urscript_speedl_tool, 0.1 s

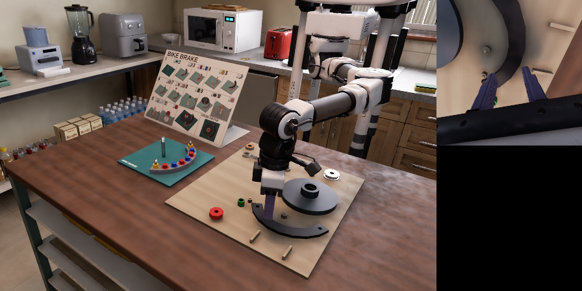R 133 481 604, 0 100 0, -19 0 -98, 41. Base. Camera 536, 1 46 89, 100 -2 0

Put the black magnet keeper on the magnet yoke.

speedl(in_tool([0.158, 0.068, 0.012, 0.01, -0.03, 0.03]), a=5)
rq_move(159)
set_base([0.000, 0.000, 0.00])
